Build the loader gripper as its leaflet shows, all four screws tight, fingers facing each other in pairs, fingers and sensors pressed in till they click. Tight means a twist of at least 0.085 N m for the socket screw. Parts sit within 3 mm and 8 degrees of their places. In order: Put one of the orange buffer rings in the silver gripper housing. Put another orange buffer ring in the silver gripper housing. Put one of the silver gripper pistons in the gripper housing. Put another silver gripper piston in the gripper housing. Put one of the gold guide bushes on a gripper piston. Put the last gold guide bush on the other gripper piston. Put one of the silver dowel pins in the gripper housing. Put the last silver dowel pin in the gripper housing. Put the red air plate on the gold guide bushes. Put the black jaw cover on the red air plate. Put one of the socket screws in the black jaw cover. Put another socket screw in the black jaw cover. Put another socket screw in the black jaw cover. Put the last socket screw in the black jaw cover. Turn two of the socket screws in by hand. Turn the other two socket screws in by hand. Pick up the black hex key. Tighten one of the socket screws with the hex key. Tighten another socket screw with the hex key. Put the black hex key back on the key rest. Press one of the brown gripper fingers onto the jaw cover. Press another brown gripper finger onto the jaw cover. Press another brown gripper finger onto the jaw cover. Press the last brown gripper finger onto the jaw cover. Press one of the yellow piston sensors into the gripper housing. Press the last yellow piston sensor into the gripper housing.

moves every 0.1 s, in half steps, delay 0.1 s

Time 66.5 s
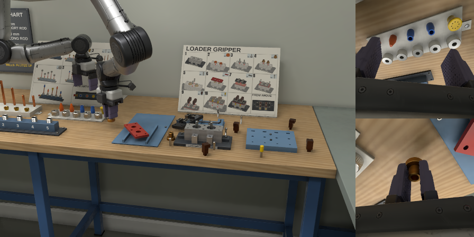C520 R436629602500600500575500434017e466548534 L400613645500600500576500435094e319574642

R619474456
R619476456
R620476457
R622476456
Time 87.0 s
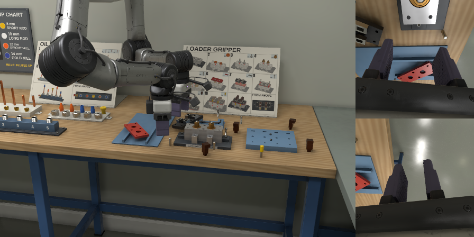C520 R487616531500600500512500401028e437545467 L496616576500600500456500410062e457575644

R519518622500452500500e565556579 L376498544502564501500e469496585
R515524604500462500500 L374500543500562503500e474492581
R514530580501472498500 L380506543500556503500
R505532545500484500500 L395516537499544502500
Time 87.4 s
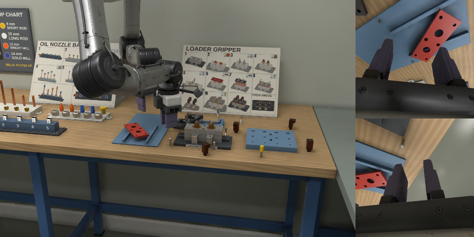C520 R491620556500600500544500410028e450558484 L469616586500600501420500440062e449574663

R500526516500494500500 L418522527499532502500
R502514501 L453526514500518500500
L482526506500508500500
L495516503
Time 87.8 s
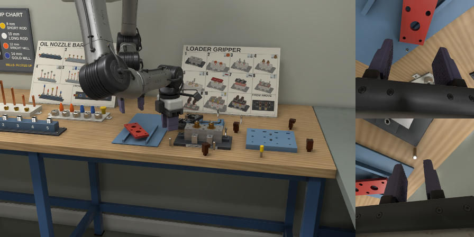C520 R492625560500600500548500412028e452561490 L455620591500600500410500457062e444572672

hold
hold
L501500498
hold
hold
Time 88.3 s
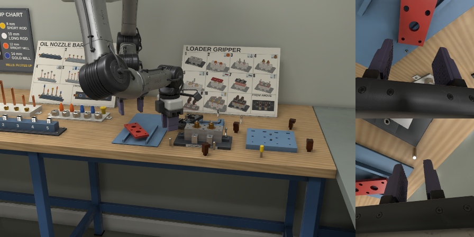C520 R492625559500600500548500412028e452561490 L454622591500600500409500458062e444572672

hold
hold
R505512504 L501500498
R511528509500498500500
R511542509 L502500501
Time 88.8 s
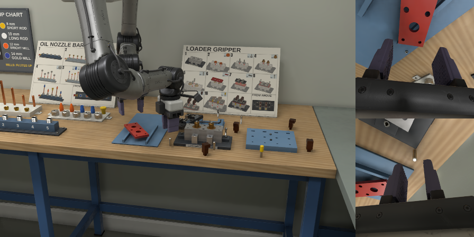C520 R492627560500600500548500412028e452561491 L455622591500600500409500458062e444572672

R506548505
R502540501
R500524500
R501512498
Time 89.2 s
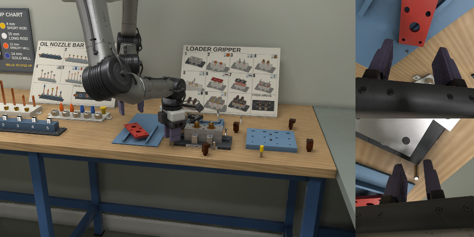C520 R494636561500600500549500413028e453564495 L455622591500600500409500458062e444572672

hold
R500500500
hold
R500500500500500500472
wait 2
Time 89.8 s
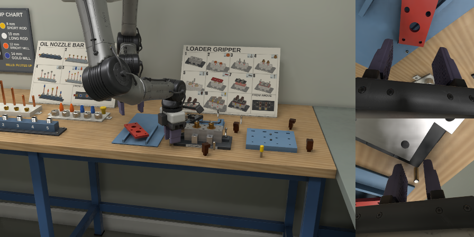C520 R494637561500600500549500413028e453564495 L455622591500600500409500458062e444572672

hold
hold
hold
hold
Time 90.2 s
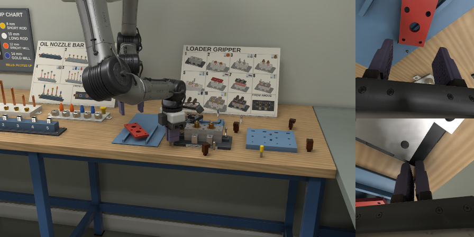C520 R494637561500600500549500413007e453564495 L455622591500600500409500458062e444572672

hold
R500484500
R503466502
R515444507500498500500
R532426515500496500500
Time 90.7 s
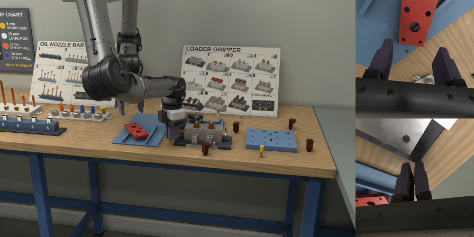C520 R494633561500600500549500413007e453563494 L455622591500600500409500458062e444572672

R560424527500494500500e557490512
R585432537499492502500
R601448544499492502500
R599468545500494500500
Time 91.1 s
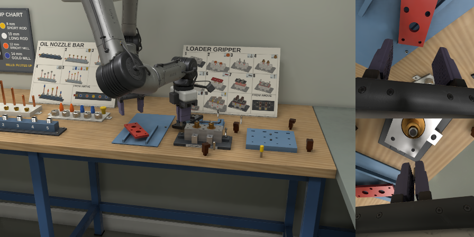C520 R506618566500600500553500415007e464561497 L455622591500600500409500458062e444572672

R577502535501496498500
R548530523500496500500
R523538510500498500500
R505530504
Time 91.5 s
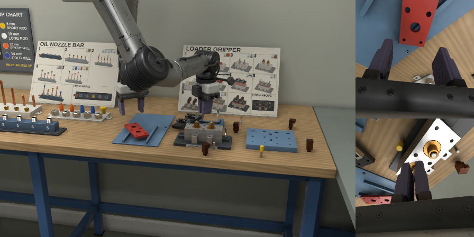C520 R523617574500600500556500417007e477560508 L455622591500600500409500458062e444572672

R498518499
R498508499
hold
hold
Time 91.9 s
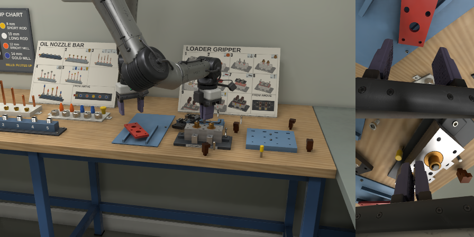C520 R524621574500600500556500417007e477561509 L455622591500600500409500458062e444572672

hold
R500502500
R500506500
R500508500501500498500
R500508500
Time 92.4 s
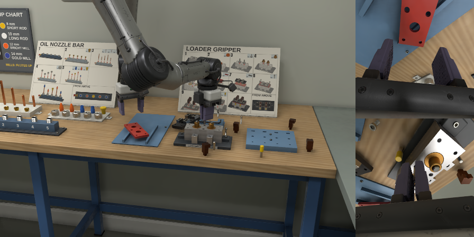C520 R524622574500600500556500417007e476561509 L455622591500600500409500458062e444572672

R501508498
R500510500
R500510500
R500510500
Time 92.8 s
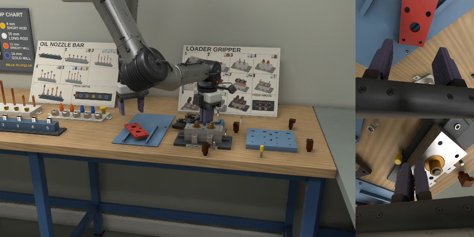C520 R524624574501600500556500417007e476561510 L455622591500600500409500458062e444572672

R500510500
R500510500
R500508500
hold
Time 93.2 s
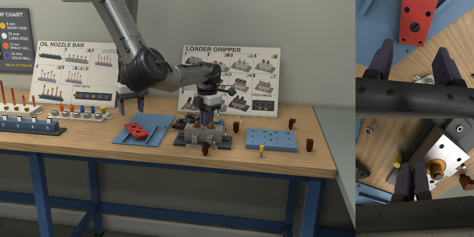C520 R524626574501600500556500417007e476562510 L455622591500600500409500458062e444572672

hold
R500500500500500500510
hold
hold
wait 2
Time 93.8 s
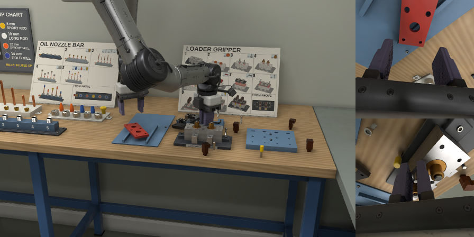C520 R524626574501600500556500417015e476562511 L455622591500600500409500458062e444572672

hold
R500498500
R500486500
R501470496500496500500
R505462481500476500500
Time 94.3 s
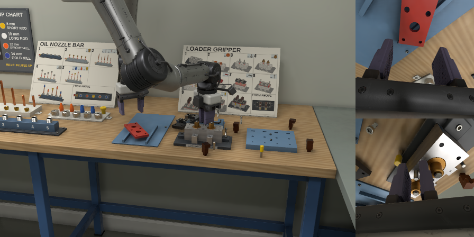C520 R524624574501600501556500417017e476562510 L455622591500600500409500458062e444572672

R510464465500452500500
R513476452499436502500
R514488447499430502500e527458447
R513498449500426500500e524458450
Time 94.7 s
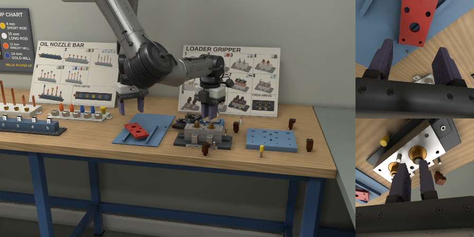C520 R526618566500600500583500445017e479556502 L455622591500600500409500458062e444572672

R513502449500426500500
R513506449500426500500
R513510449500428500500
R513516452500438500500
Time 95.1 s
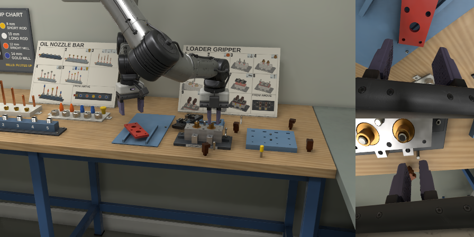C520 R529619555500600500600500498017e484548492 L455622591500600500409500458062e444572672

R511524460500448500500
R506528477499466502500
R500526490499482502500
R501514498500492500500
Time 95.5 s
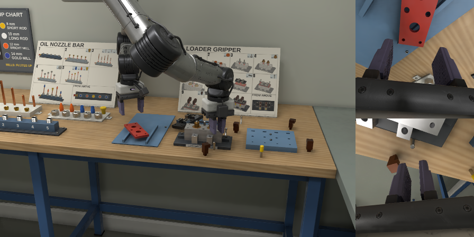C520 R531624547500600500595500531017e485544488 L455622591500600500409500458062e444572672

hold
hold
R500500500
R499502502
R498514506
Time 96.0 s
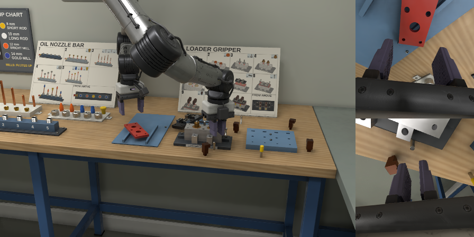C520 R531625547500600500594500533017e485544489 L455622591500600500409500458062e444572672

R496528512
R496542512
R495548506
R498538503501502498500
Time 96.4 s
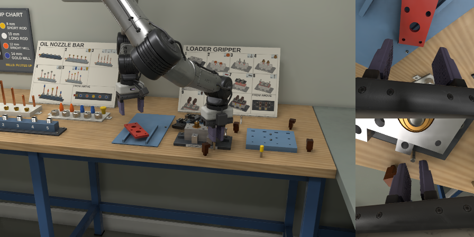C520 R530632549500600500594500533017e485547492 L455622591500600500409500458062e444572672

R499524502
R500512500
hold
hold
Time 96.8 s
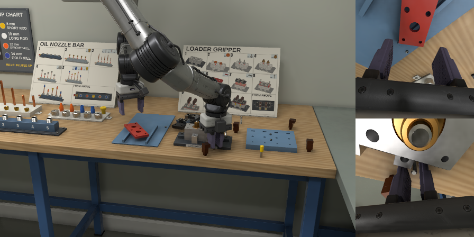C520 R530637549500600501595500532017e484550495 L455622591500600500409500458062e444572672

R501500498498500499483
hold
hold
hold
hold
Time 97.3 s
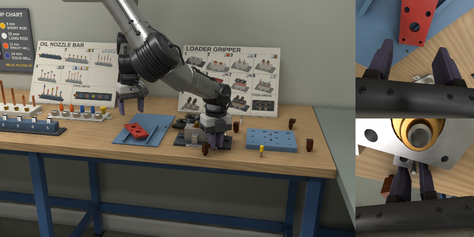C520 R530637549501600500595499532011e484550495 L455622591500600500409500458062e444572672

hold
hold
hold
R499482502
R496464505
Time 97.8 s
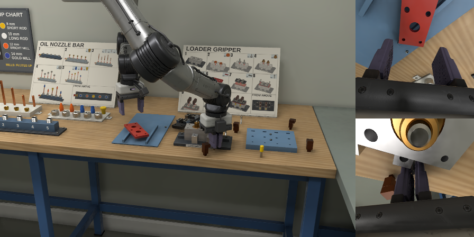C520 R530637549501600500595499532007e484550495 L455622591500600500409500458062e444572672

R488440518
R476424537
R466432552
R463454560500498503500e511500511
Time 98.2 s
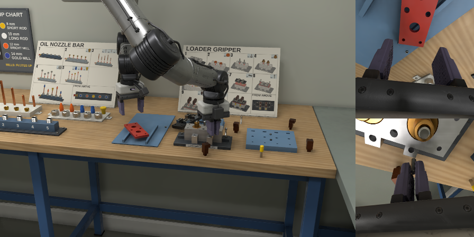C520 R527625554501600500595499532007e485547491 L455622591500600500409500458062e444572672

R472488545e509506517
R488512518
R495516503
R498508503
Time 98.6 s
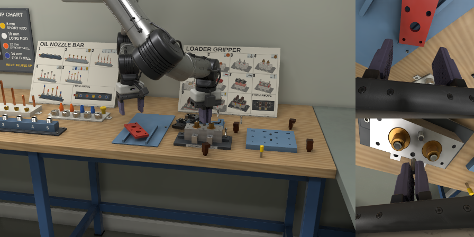C520 R522620562500600500595500533007e486548494 L455622591500600500409500458062e444572672

R500504503
hold
hold
hold
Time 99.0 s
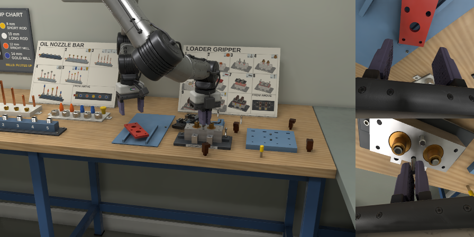C520 R521622563500600500594500533007e486548494 L455622591500600500409500458062e444572672

hold
R500502497
R500506497
R501510498
R500508500
R500508500
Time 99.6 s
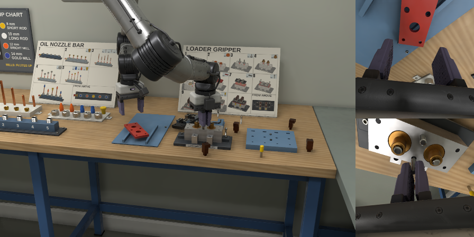C520 R521623562500600500594500533007e485549495 L455622591500600500409500458062e444572672

R500510500
R500512497
R500510497
R501510498498500499500
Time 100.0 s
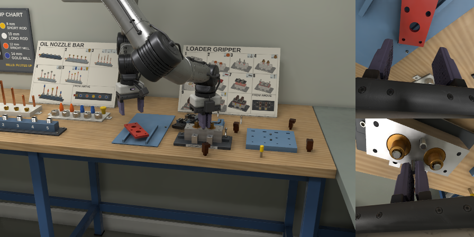C520 R521625563500600500594500533007e485549495 L455622591500600500409500458062e444572672

R501510498
R501506498
hold
hold
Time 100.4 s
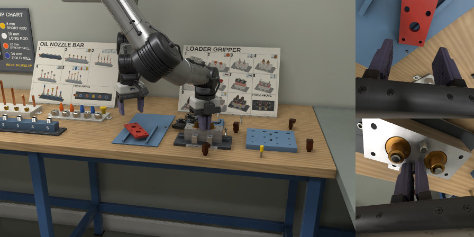C520 R521626563500600500594500533007e485550496 L455622591500600500409500458062e444572672

R500502497500500500510
hold
hold
R500500500
R500490503 L504504495
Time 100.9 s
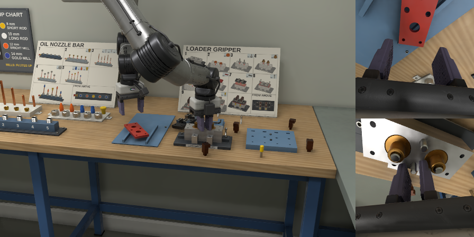C520 R521627562500600500594500533017e485550496 L455622591500600500409500458062e444572672

R500474503 L508510486
R492460484500514500540 L514522473
R477448459500538500540 L521538461
R462448439500558500540 L519546459
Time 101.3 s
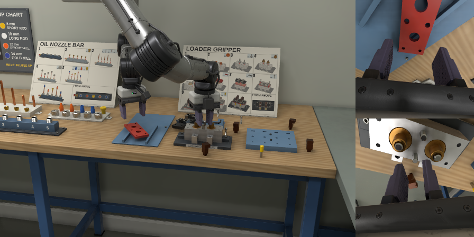C520 R520620560500600500597500525030e484548493 L457626587500600500409500458062e445573669

R456460430500570500538 L513546474
R456470427500576500500 L503540492
R453478424500578500500 L500528500
R453484424500574500500 L500514500
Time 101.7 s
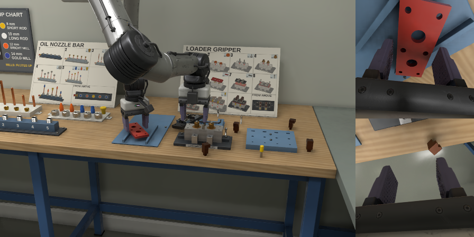C520 R511611545501600500596499472066e471546479 L459635583500600500409500458062e447574662

R456494427500562500500
R468508444500544500500 L502502501
R481522470502524501500
R493522489502510501500
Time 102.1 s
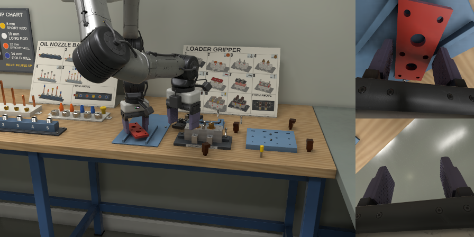C520 R502611531501600500577499436072e456543468 L459636582500600500409500458062e447574662

hold
R500502500
hold
hold
hold
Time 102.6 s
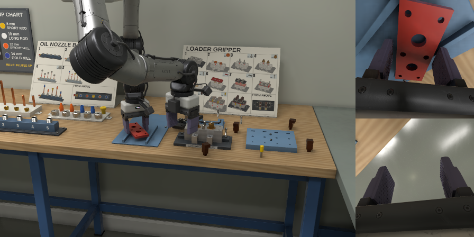C520 R502613530500600501575500434072e454543468 L459636583500600500409500458062e447574662

hold
L497500500
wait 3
L502500501500500500460
L500500500500500500460
L500500500500500500460
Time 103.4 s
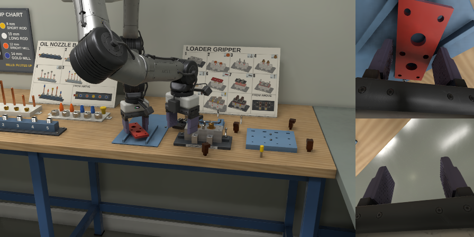C520 R502613530500600501575500434072e454543468 L459636583500600500409500458062e447574662

hold
hold
L500500500500500500460
L500500500500500500490
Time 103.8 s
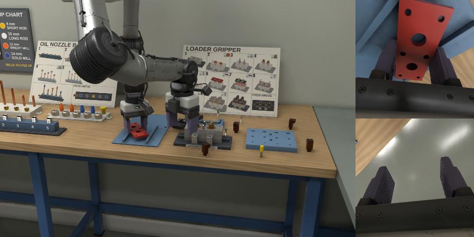C520 R502613530500600501575500434072e454543468 L459636583500600500409500458052e447574662

L500500500500500500490
L500500500500500500490
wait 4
L501482498500498500500
L507464498500494500500
L533446493500484500500
L564436487500472500500e519502482
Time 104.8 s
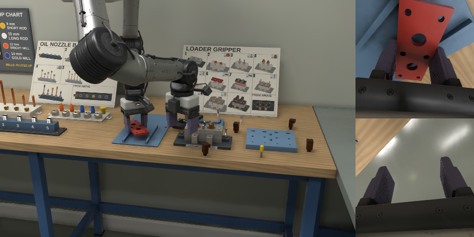C520 R502613530500600501575500434072e454543468 L460632582500600500410500456051e447574662

L597442477500458500500
L618458473500448500500
L625472471500442500500
L628478471501440498500
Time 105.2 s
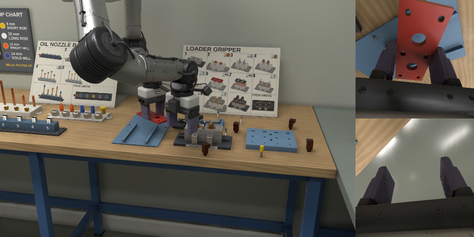C520 R502613530500600501575500434072e454543468 L479621578500600500427500431051e452575655

L629480472501440498500
L626482472500444500500
L612492474500456500500
L593504479501468498500
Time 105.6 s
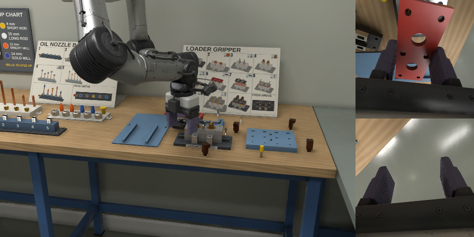C520 R502613530500600500575500434072e454543468 L507616572499600500465500406051e462574639

L557514489500482497500
L524520496500492497500
L506516499
L504508498
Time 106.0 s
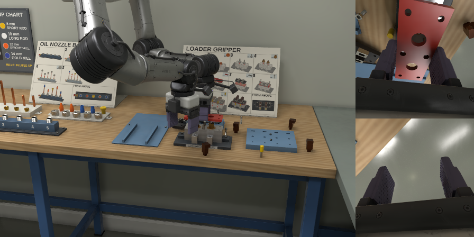C520 R502613530500600501575500434072e454543468 L521619569500600500481500402051e469572632

L503502500500500500500
L500500500
hold
hold
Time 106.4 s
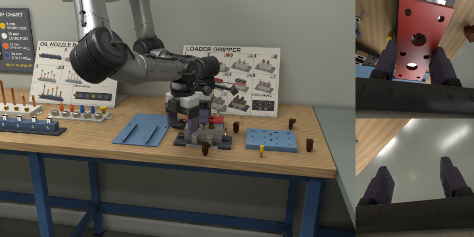C520 R502613530500600501575500434072e454543468 L521620569500600500481500402051e469572632

L500500500
L500504500
L500508500
L498510499498500499500
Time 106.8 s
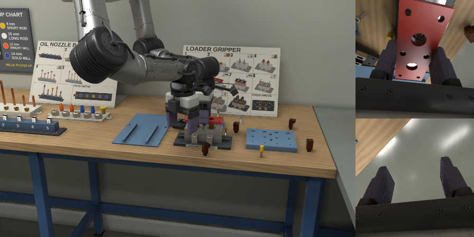C520 R502613530500600501575500434072e454543468 L521621569500600501481500402051e469572632

L500508500
L500508500
L500508500
L500508500
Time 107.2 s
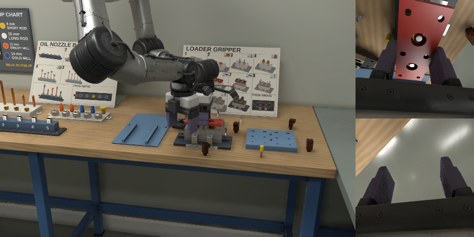C520 R502613530500600501575500434072e454543468 L521623569500600500481500402051e469572632

L500510500
L500510500
L500508500
L500508500
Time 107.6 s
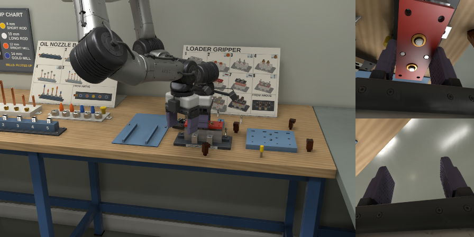C520 R502613530500600501575500434072e454543468 L521625569500600500481500402051e469572632

L500508500
L500506500
hold
hold
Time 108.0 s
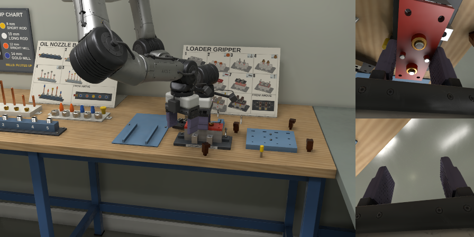C520 R502613530500600501575500434072e454543468 L521627569500600500481500402051e469572632

L500502500500500500511
hold
hold
hold
L500500500
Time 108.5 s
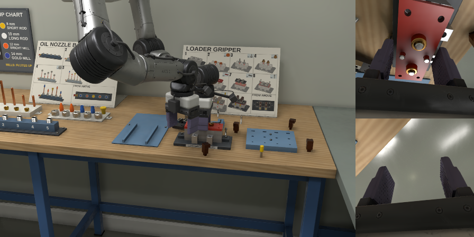C520 R502613530500600501575500434072e454543468 L521627569500600500481500402062e469572631

hold
R499500507 L500494500
R498500522498500499500 L500480500e505502507
R495500545e517520524 L510468510500500500468
